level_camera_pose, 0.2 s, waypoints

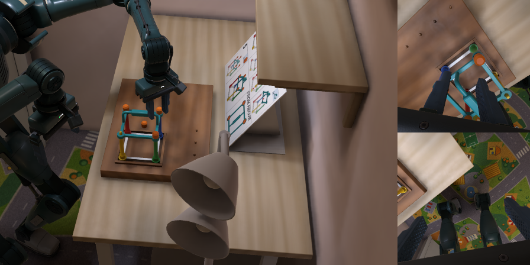R -283 947 852, 0 100 0, -47 0 -88, 110. L -61 1048 1078, 2 100 -3, -81 0 -58, 36. Base. Camera 1262, 4 72 69, 100 -5 0
R429737463500600500453500412110 L485762519502600497419500442036 B500500500

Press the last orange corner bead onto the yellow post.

L484760531503600493413499451036
